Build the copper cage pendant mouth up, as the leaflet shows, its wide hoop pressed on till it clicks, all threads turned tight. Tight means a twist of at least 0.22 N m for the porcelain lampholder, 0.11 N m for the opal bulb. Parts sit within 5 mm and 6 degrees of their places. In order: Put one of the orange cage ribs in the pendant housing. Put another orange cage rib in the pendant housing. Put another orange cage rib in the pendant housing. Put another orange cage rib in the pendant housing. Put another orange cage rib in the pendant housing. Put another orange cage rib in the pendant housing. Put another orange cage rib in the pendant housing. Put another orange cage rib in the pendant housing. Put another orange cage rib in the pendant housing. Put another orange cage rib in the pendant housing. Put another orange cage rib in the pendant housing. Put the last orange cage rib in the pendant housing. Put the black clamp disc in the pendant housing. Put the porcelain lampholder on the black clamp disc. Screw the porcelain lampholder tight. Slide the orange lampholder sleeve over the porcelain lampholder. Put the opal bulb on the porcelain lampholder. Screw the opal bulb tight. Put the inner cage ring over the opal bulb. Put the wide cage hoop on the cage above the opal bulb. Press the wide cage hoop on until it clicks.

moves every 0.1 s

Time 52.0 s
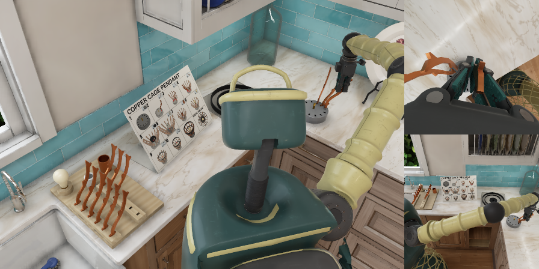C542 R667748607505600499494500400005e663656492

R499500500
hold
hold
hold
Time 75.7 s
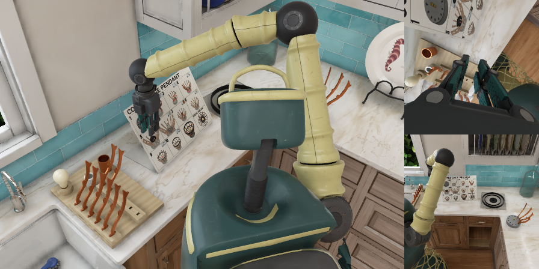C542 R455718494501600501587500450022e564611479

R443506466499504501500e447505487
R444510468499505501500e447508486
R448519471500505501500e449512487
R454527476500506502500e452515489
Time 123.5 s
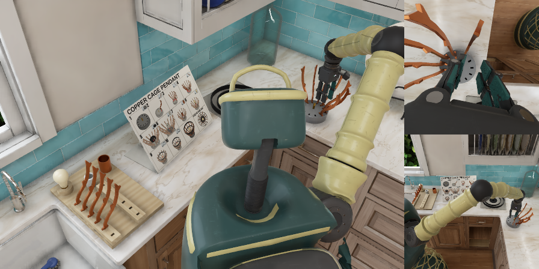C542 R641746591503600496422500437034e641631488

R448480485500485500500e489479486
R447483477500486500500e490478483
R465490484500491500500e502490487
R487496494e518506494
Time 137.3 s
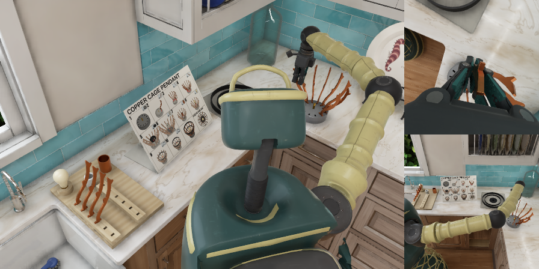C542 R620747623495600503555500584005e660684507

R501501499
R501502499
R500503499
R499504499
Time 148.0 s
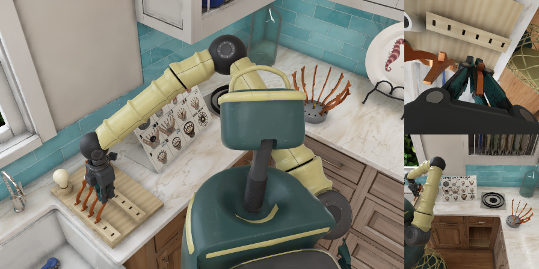C542 R424754447499600499576500435005e523638485

R500477499e509493501
R500472500e511491501
R500476500e509492500
R500484500
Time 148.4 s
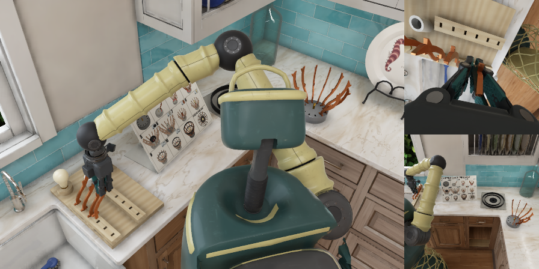C542 R424743447499600499576500435005e527634485

R500492499
hold
hold
hold
hold
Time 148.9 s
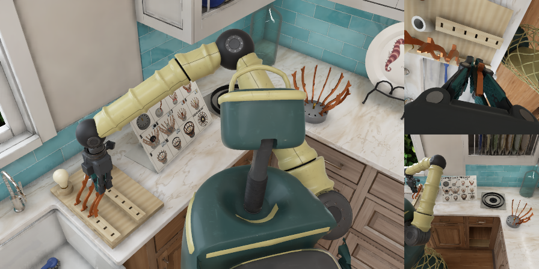C542 R424741446499600499576500435005e528634485

R505500502500497500500
R512499506500494500500
R523498511500490500500e522502515
R534497516500485499500e532504522
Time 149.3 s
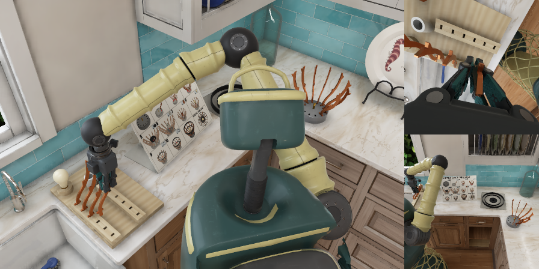C542 R429741449499600499581500442005e533634489

R544498523500480499500e543505527
R551498528500476499500e553507530
R556498531500473499500e559511531
R557499533500472499500e562513529
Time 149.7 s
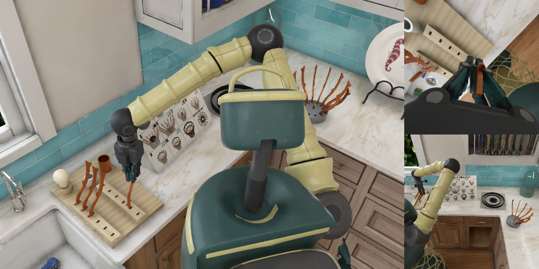C542 R450740461499600499596501473005e555637502

R557499533500472499500e563515526
R557500533500472499500e565517522
R556499534501472499500e566518517
R557499534501472499500e567520513
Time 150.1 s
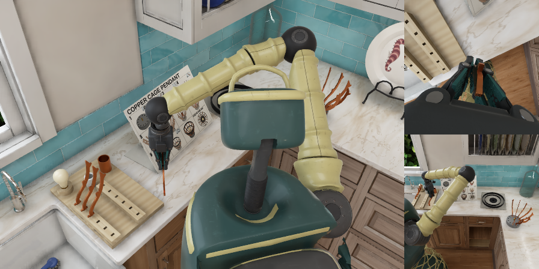C542 R471740474499600500600501510005e583644512

R557499534501472499500e568521509
R557500534500472499500e568523505
R556500534500472499500e568524500
R556500534501472499500e567525496
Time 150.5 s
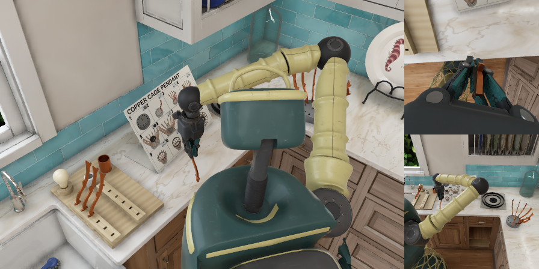C542 R495739489499600500587501550005e614654515

R555500534501471499500e566526492
R555499534500471499500e564526488
R556500534500472500500e563526483
R556500534501472500500e560525479
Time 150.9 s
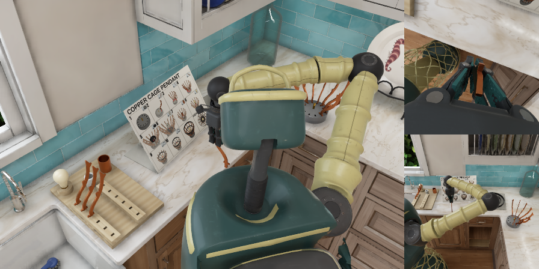C542 R522739507498600500554501584005e643666510

R556500535501472500500e556526477
R556499535500472500500e552526475
R556500535500471499500e547524474
R556500534501471499500e542523473
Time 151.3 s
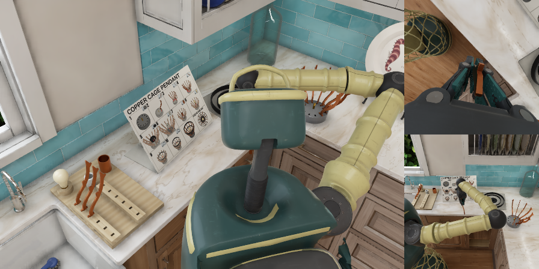C542 R546740522497600500514501599005e666678500

R555499535501472500500e539520472
R556499535500472500500e535520473
R556500535500472500500e530519475
R555501535500472500500e525516477
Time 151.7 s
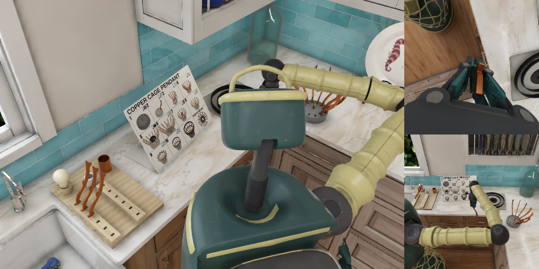C542 R570740538496600499473500596005e682687488

R556500535500471500500e521514479
R556500535500471500500e518513481
R556500534501472500500e515513484
R555500535501472500500
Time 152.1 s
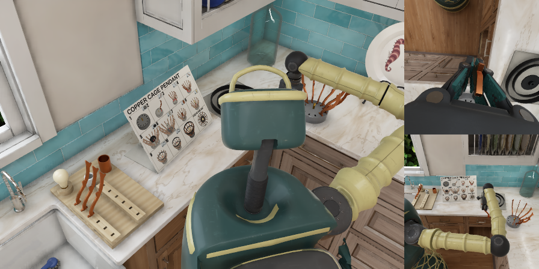C542 R594740553496600497435500576005e691693480

R555501535500472499500
R555502535500472499500
R554502535500472500500e504505495
R553502534501473500500e502505498
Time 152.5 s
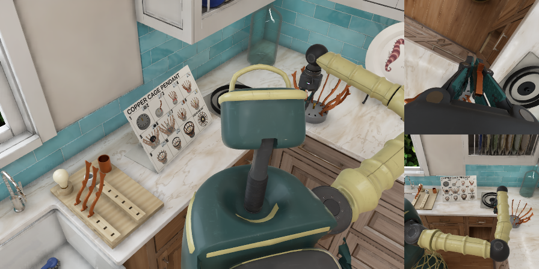C542 R618741568497600495410500543005e693695477

R548503530501475499500e500504501
R541503526501479499500e499502502
R532504521501484499500e498501503
R523505515500488499500e498502503
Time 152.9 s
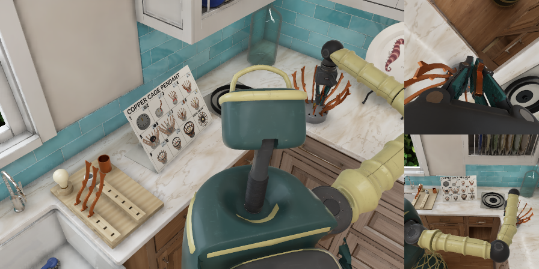C542 R636744580499600495401499513005e693697477

R513507509500492499500
R505509504
R501505502501499500500
hold
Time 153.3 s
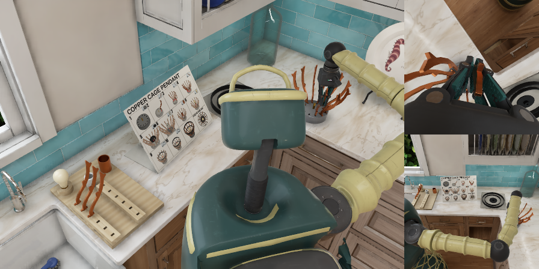C542 R640747583500600495400500506005e693698478

hold
hold
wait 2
R499498499
hold
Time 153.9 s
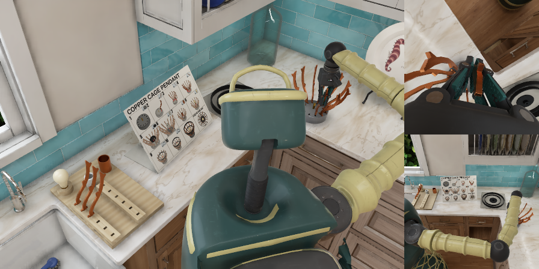C542 R640747583499600495400500506005e693698478

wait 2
R500500500
R500502500
R500503500
R500503500
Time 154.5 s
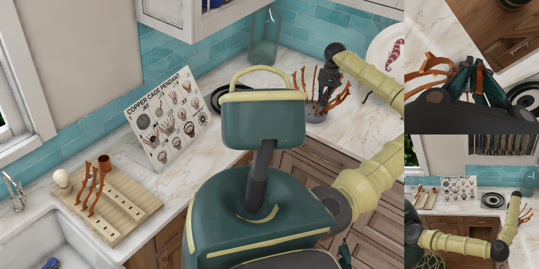C542 R640748583499600495400500506005e693698478

R499503500
R499504499
R499504499
R499504499
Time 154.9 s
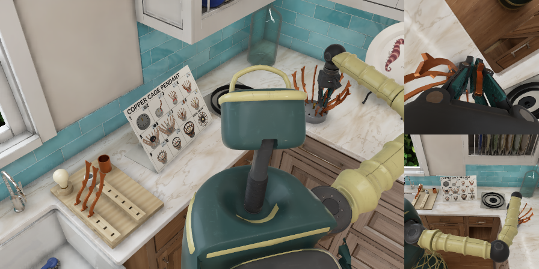C542 R640750583499600495400500506005e693698478

R499504499
R499504499
R499504500
R499504500
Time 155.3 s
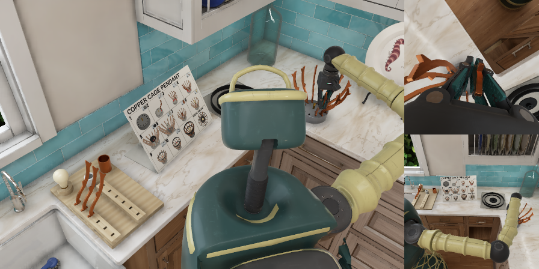C542 R640752583499600495400500506005e693699477

R499504500
R499504499
R499503499
hold
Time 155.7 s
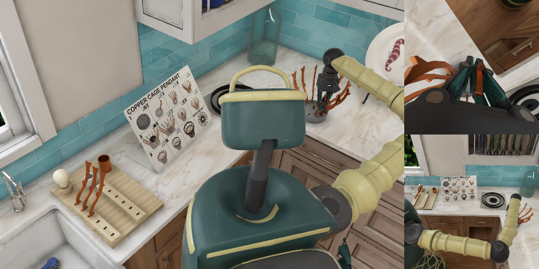C542 R640754583499600495400500506005e693699477

hold
R499499500500500500528
hold
hold
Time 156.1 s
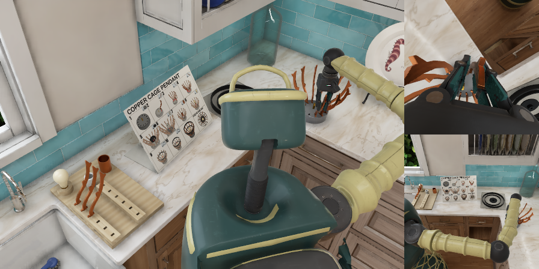C542 R640754583499600495400500506029e693699478

hold
hold
hold
R500495505
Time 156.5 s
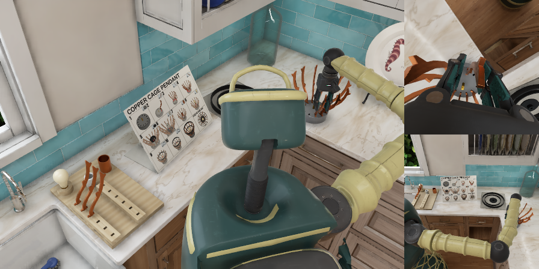C542 R640754583499600495400500506034e693699478

R499491511500501500500
R496486518500503500500
R493482521500506499500
R485480518500509499500e485492517
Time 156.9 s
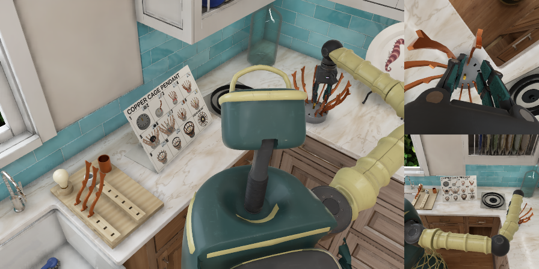C542 R638747591499600495401500512034e689696483

R475482509501513500500e488495514
R462485496501518500500e493495507
R451487485501522499500e494494506
R445489476500524499500e496493503
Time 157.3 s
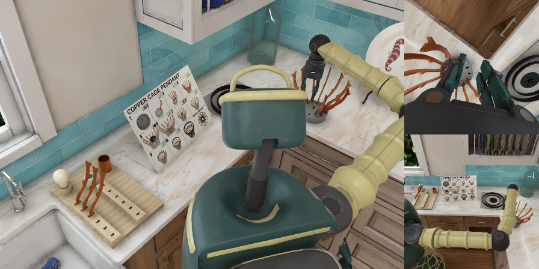C542 R621742588499600496408500540034e685693487

R443492469500525500488e498494501
R443493464500525500500e499495500
R445494462500525500500e498495501
R445496461500525500500
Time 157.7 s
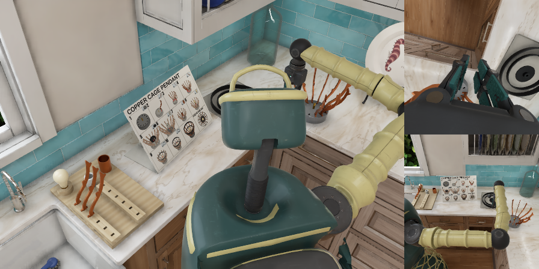C542 R598739572498600498429500571022e683691488

R445498461500524501500
R446498460500524501500e492493507
R447498459499524500500e489492510
R448499458499524500500e487490511
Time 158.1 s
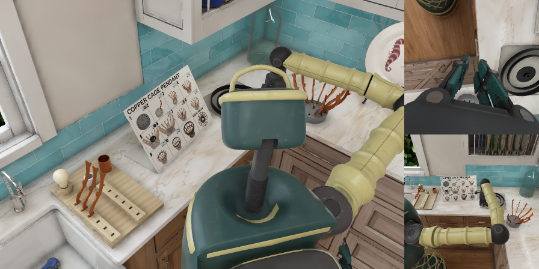C542 R578738557497600499455500589022e679687491

R448499458500524500500e485488512
R448499458500523500500e480486515
R447498458499523501500e476484517
R447499458499523501500e471483519
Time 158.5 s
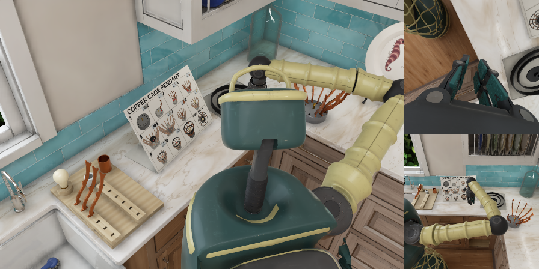C542 R553738536497600500493499600022e671681497

R447500458500523500500e468481520
R448500458500523500500e463480521
R448500457499523500500e459479521
R448500457499523501500e455476519
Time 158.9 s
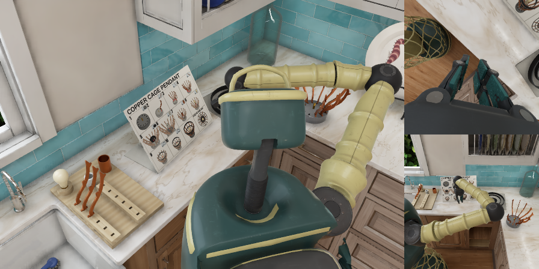C542 R531738518498600501528499596022e654672506

R448500458500524501500e452476518
R448500458500524500500e447476518
R447500458499523500500e442476516
R447501458499523501500e439475512
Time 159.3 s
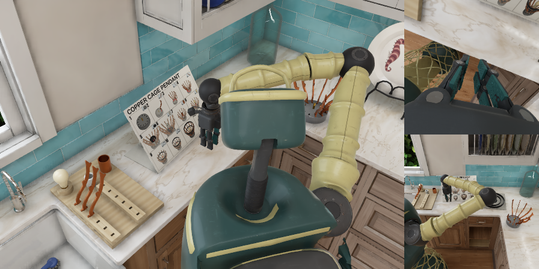C542 R509739499499600502559499580022e631661513

R447501458499523501500e437476508
R448501458500524501500e434477505
R447501459500524501500e432477501
R447501459499524501500e431477496
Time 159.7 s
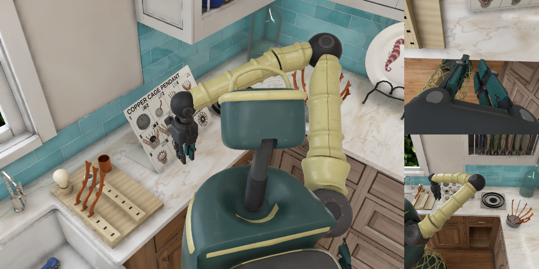C542 R488739481500600502584499554022e602650515

R446502460499524501500e431478491
R446502460499524501500e431480487
R446502461500524501500e431482483
R445502462500524501500e432484479
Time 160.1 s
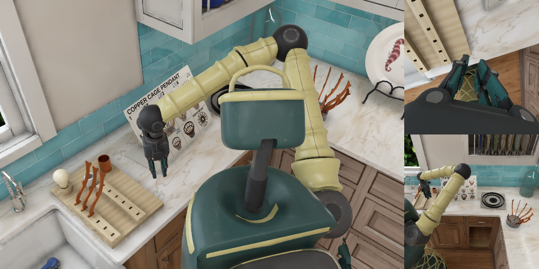C542 R465740463500600502598499521022e572640508

R444502462499525501500e434486476
R443503464499526501500e436488472
R442504466500526501500e437491470
R441505470500527501500e439495468
